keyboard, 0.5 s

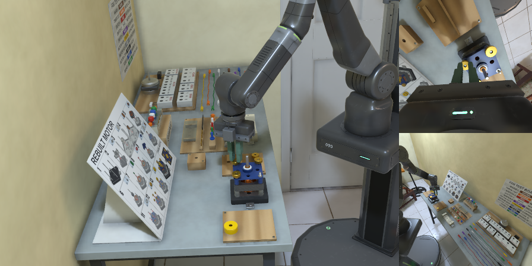R 44 717 1161, 0 100 0, 88 0 -48, 12. Base. Camera 826, -4 47 88, 100 9 0

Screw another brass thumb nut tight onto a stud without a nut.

> a2 r14 s1 z20
